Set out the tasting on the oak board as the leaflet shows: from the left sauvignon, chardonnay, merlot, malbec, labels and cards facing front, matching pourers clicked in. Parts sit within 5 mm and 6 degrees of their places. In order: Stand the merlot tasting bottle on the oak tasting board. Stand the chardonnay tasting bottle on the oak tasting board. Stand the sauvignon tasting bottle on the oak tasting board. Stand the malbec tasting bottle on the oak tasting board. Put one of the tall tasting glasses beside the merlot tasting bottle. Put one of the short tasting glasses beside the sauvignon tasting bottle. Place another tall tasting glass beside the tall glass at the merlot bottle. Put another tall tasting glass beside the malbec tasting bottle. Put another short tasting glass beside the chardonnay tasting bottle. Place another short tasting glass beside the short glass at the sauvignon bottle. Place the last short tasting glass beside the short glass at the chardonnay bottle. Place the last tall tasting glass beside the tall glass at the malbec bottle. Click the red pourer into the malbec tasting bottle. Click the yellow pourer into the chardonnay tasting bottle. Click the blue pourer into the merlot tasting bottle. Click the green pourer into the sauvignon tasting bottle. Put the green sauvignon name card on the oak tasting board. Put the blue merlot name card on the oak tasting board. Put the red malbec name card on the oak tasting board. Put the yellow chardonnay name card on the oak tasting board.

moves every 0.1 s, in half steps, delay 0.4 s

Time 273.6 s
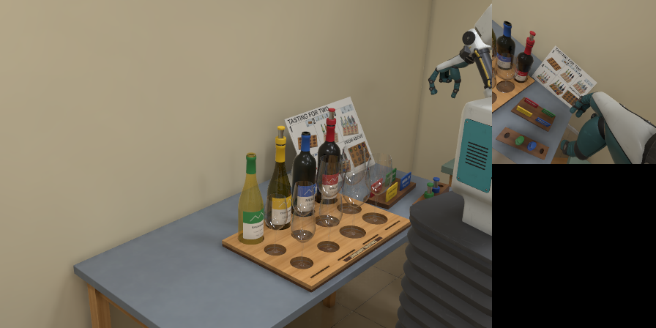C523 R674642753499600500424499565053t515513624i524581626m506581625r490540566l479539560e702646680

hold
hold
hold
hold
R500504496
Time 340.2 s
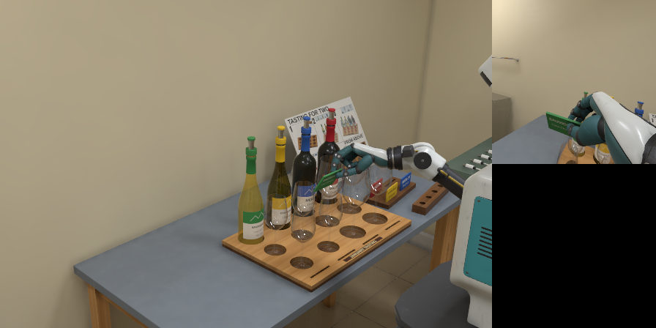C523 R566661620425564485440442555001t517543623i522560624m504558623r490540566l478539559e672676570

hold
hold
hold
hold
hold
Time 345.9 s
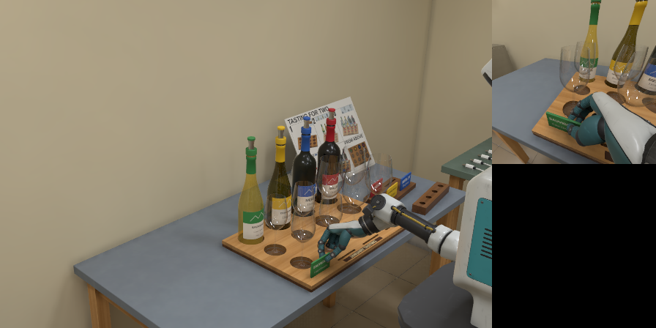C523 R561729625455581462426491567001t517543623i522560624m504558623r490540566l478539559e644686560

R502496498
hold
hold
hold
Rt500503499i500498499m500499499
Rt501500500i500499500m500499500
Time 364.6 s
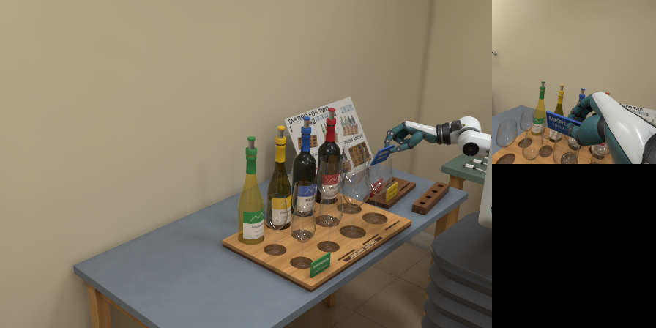C523 R610662669427567487440446559001t517544622i522560624m504559623r490540566l478539559e732657627

hold
R496496504
R493496513
R491498529502500500500
R487498543
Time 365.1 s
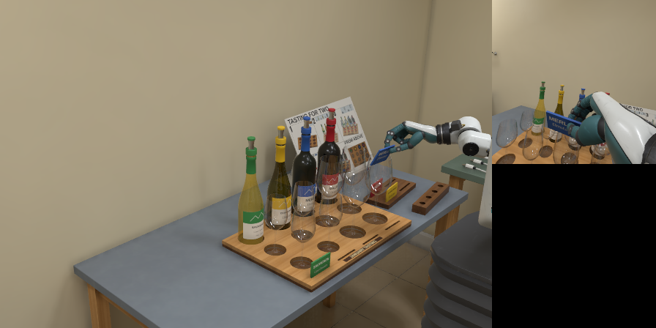C523 R610662669427567487440446559001t517544622i522560624m504559623r490540566l478539559e732656627

R486498557504498500500
R483498565504498500500
R484498561504500500500
R487496549504500502500
R490496533
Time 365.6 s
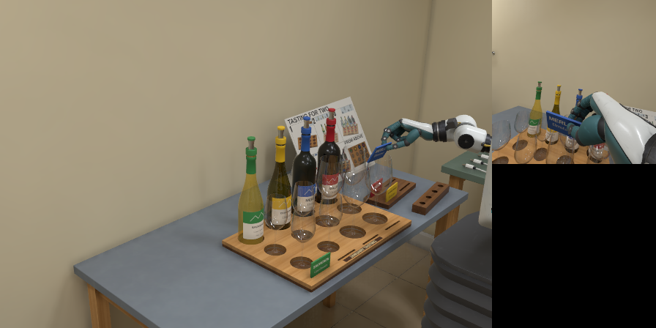C523 R609662676427567488440445558001t517544622i522560624m504559623r490540566l478539559e728659629

R494496519502500500500
R497496508
hold
hold
hold
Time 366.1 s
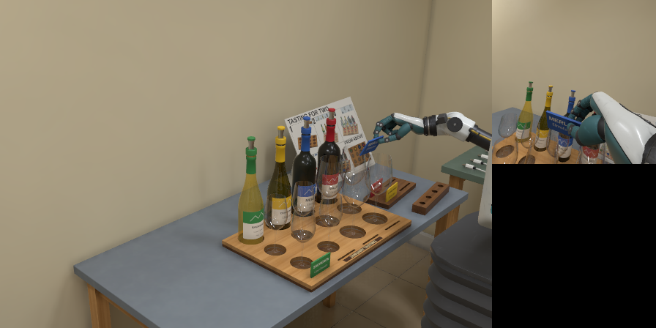C523 R606662689426566488440443556001t517544622i522560624m504559623r490540566l478539559e717665632

hold
hold
R498496496
hold
R500496496
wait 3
B497503500
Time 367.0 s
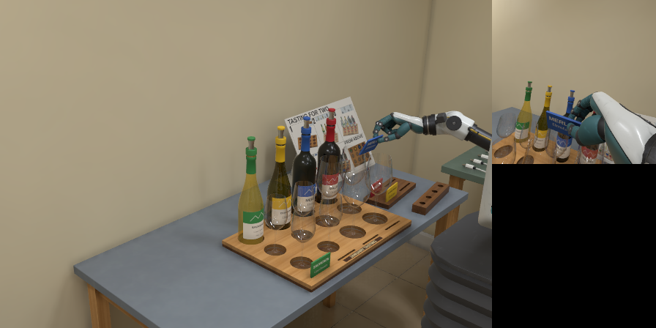C523 R606662690426566489440443556001t517544622i522560624m504559623r490540566l478539559e716665633

B488509500
B476518499
B468525499
R502488480 B466526499
B469523499
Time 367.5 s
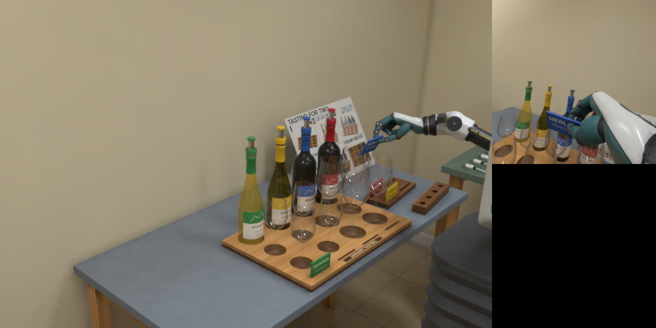C523 R606662690426566489440443556001t517544622i522560624m504559623r490540566l478539559e716665632

B479516499
hold
hold
hold
hold
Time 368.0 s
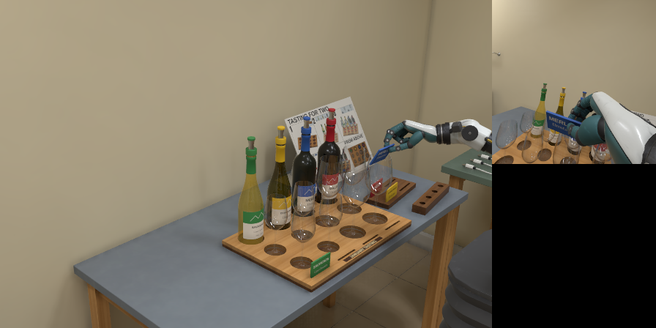C523 R610661666426566489440442556001t517544622i522560624m504559623r490540566l478539559e719665612

hold
hold
hold
hold
hold
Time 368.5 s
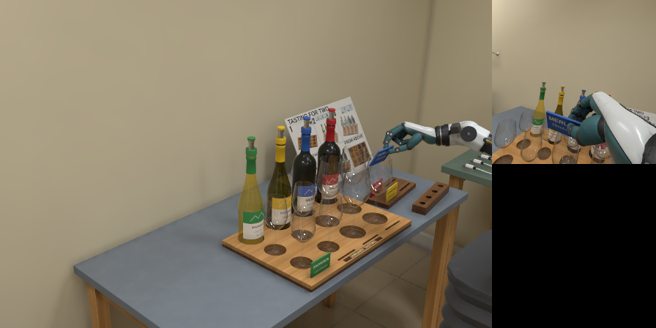C523 R610662669426566489440443557001t517544622i522560624m504559623r490540566l478539559e719665610

R498498500498500498500
R496496498494500495500
R496496496491500489500
R496500498486500484500
R496508500482500480500
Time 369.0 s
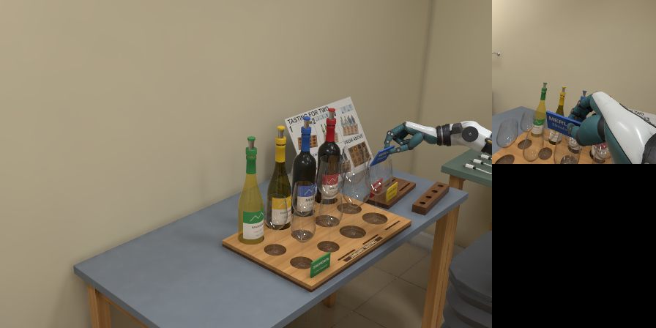C523 R610662668426566489440443556001t517544622i522560624m504559623r490540566l478539559e719665610

R496520502478500478500
R496538502480500478500
R496556502484500482500
R498578500
R500596498
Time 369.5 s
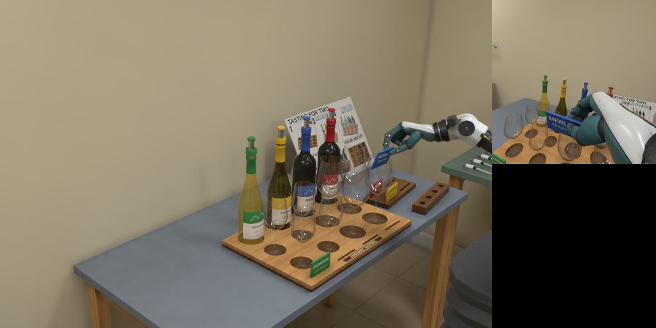C523 R610664668434573481434457562001t517544622i522561624m504559623r490540566l478539559e715666611

R500608496506500505500
R500606496509500509500
R503608494513500513500
R503606494516500518500
R503608494520500520500
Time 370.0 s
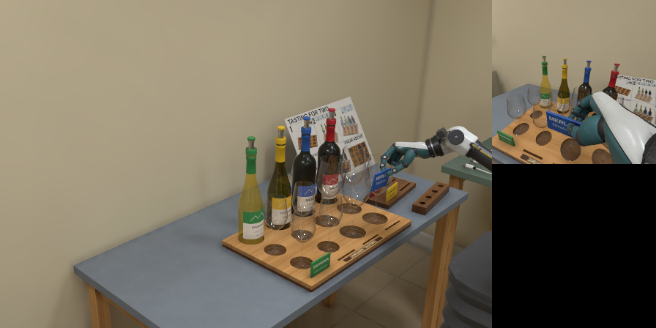C523 R609683668442577474431470565001t517544622i522561624m504559623r490540566l478539559e707673608

R502604496520500520500
R502590496516502518500
R500570498515502514500
R498546498509500507500
R498526498
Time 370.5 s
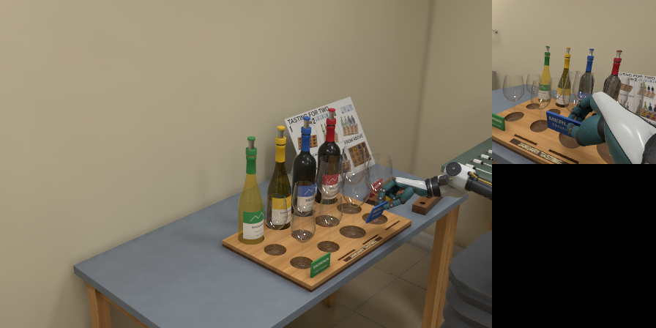C523 R609711668431571483436452560001t517544622i522561624m504559623r490540566l478539559e706681599

R500512496
hold
R500496498
hold
hold
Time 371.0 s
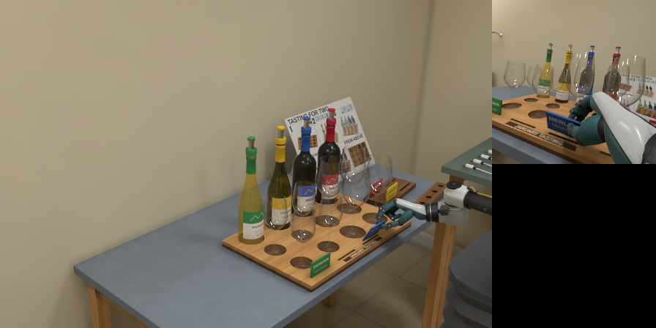C523 R609725668425566489441443556001t517544622i522561624m504559623r490540566l478539559e702683598

hold
R498500502
R498502504500498500500
R502504500
R505502494
R507502491
R507502491
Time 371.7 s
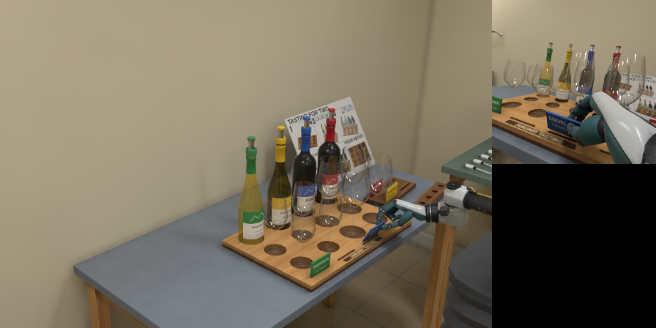C523 R609726668426566489440443556001t517544622i522561624m504559623r490540566l478539559e701683598

R504500496496500496500
R498496504491500489500
R493492507488500485500
R493494509486500482500
R489494509484502476500
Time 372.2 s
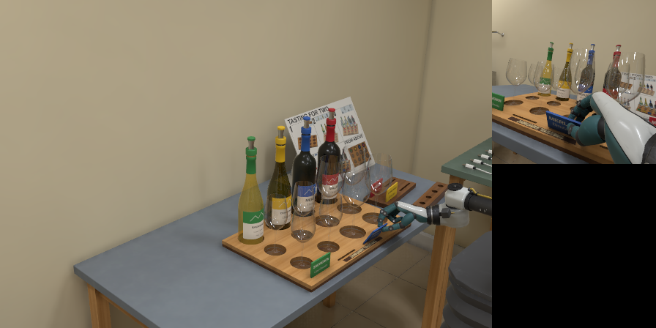C523 R611728667426566488440443556001t517544622i522560624m504559623r490540566l478539559e701683598

R483494508483502470500
R479496506483504468500
R481498506485502472500
R483500506483502474500
R487500509484500478500
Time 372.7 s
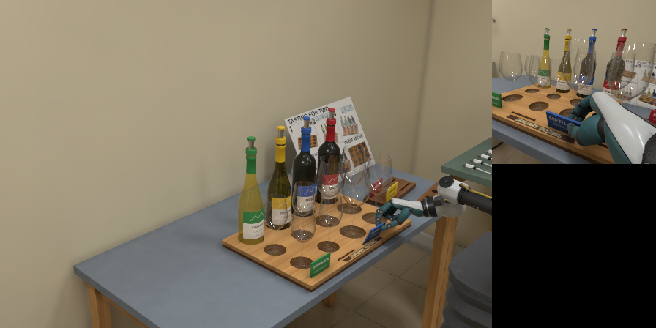C523 R609728669437575479432460562001t517544622i522560624m504559623r490540566l478539559e698683599

R491500505489500487500
hold
hold
hold
hold
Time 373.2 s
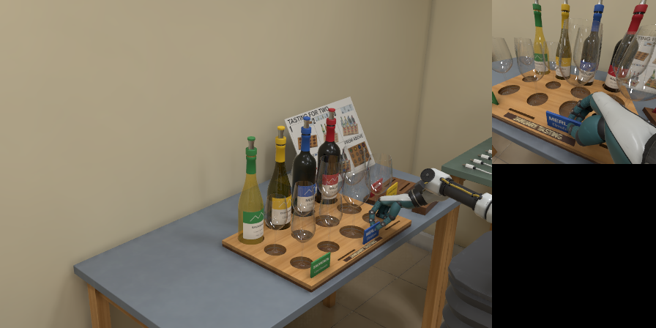C523 R606728672454583468427485567001t517544622i522561624m504559623r490540566l478539559e686683601

hold
Rt500503499i500498499m500499499
Rt499500500i500499500m500499500
Rt500498500i500502500m500502500
R500494496t500496500i500504500m500504500
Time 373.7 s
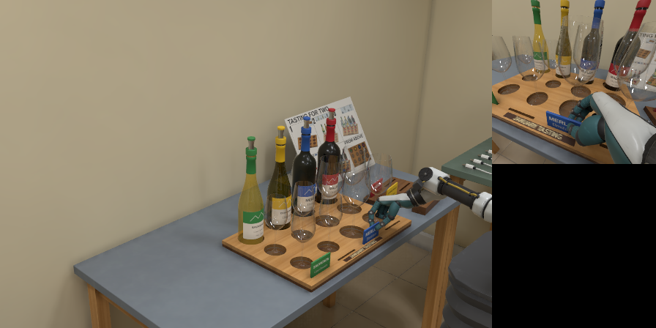C523 R606729671455583468427487567001t517544622i522561624m504559623r490540566l478539559e684682602

R502486498502500502500t500484501i500511501m500512501
R504478498505500507500t499483501i501510501m501511502
R506470499511500511500t499486501i501505501m502505502
R509468495514500516500m502501501
R511468495516500518500
R513468493514500516500t500498500
R525456495
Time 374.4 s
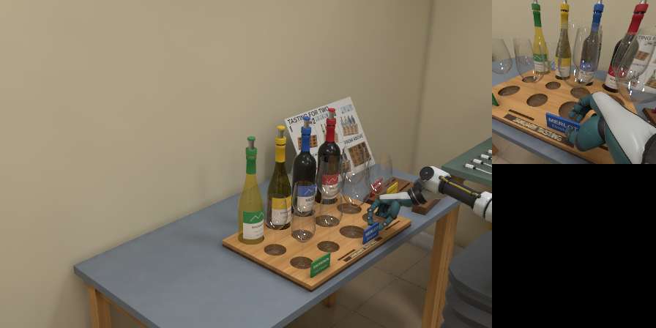C523 R606727672453583469427484567024t516531624i522570625m504569624r490540566l478539559e686683602

R536436498500498500500
R544416507495494493500
R545404515491494491500
R546398521487494487500
R546396523487494487500
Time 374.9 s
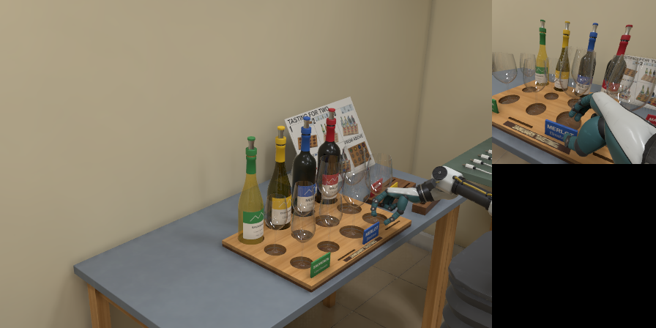C523 R609719671444580478430468564032t515524624i523570625m506570625r490540566l478539559e697683600

R544394525488492485500
R542396525488492485500
R538408524489494487500
R530424519491496489500
R521446512493496491500
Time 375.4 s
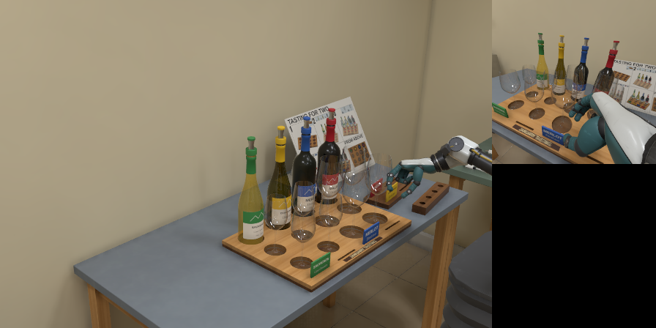C523 R621696675452582470425479563032t515523624i523570625m506570625r490540566l478539559e709671610

R513462507495498493500
hold
R502492498
hold
hold
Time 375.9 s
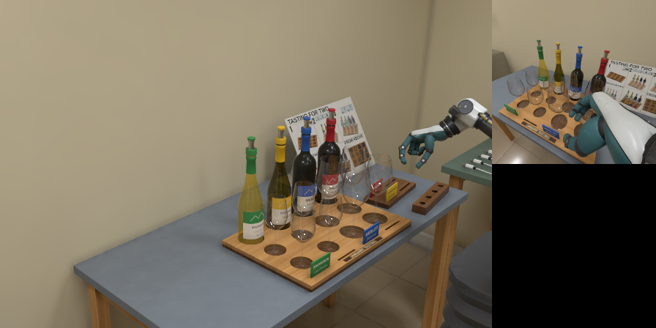C523 R630676681462584460421493560032t515523624i523570625m506570625r490540566l478539559e709659620

B502498500
B507493500
B515486500
B523479500
B531472501
B536467501
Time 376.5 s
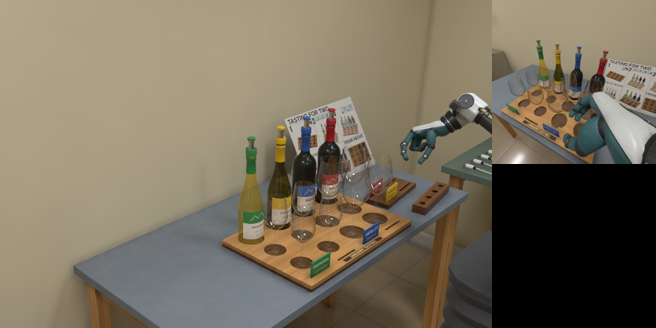C523 R631674681464584459420495560032t515523624i523570625m506570625r490540566l478539559e708657621

B541463500
B544460500
B546458501
B545459501
B544460501
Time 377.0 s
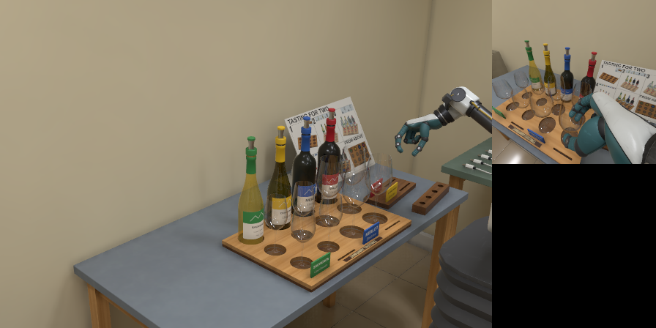C523 R630674700464584459420495560032t515523624i523570625m506570625r490540566l478539559e707658640

B542461501
B537466500
B532471500
B526476500
B519483501
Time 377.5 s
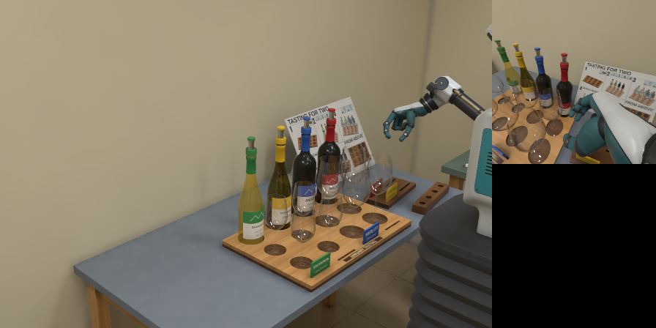C523 R628674734464584459420495560032t515523624i523570625m506570625r490540566l478539559e705657673

B510491500
hold
hold
hold
hold
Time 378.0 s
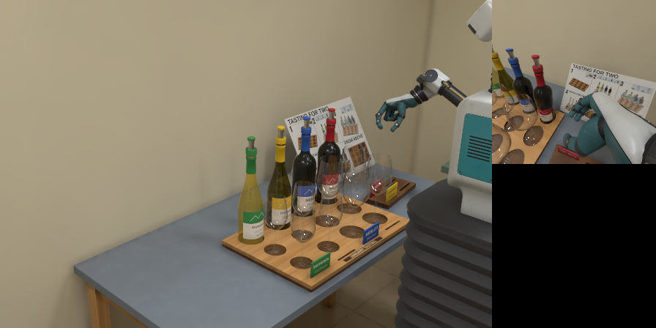C523 R626674756464584459420495560032t515523624i523570625m506570625r490540566l478539559e704657695

hold
hold
hold
hold
hold
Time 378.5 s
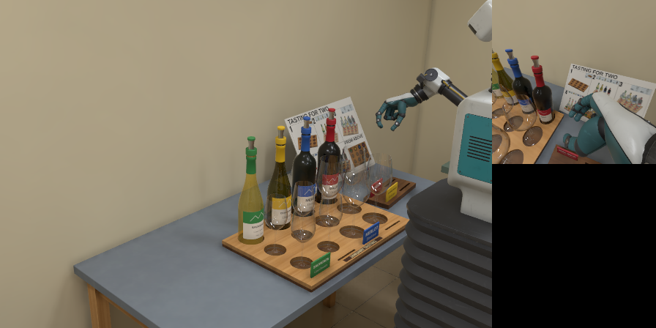C523 R626674755464584459420495560032t515523624i523570625m506570625r490540566l478539559e704658696

hold
hold
R500504500
R502514504
R502532504
